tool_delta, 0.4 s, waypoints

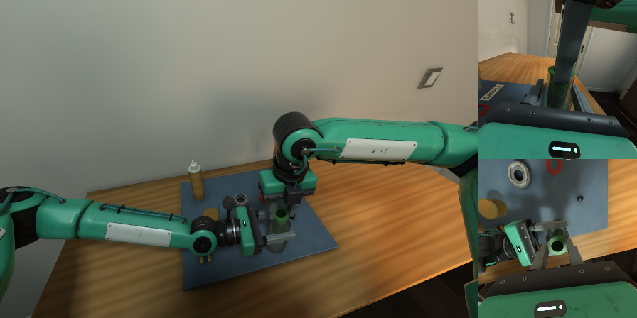R 102 381 298, 0 100 0, 99 0 17, 37. L 118 430 299, 99 2 17, 16 1 -99, 57. Camera 532, 0 60 80, 100 0 0

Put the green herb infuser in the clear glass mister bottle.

R500500501499500500515 L498500500500500500492
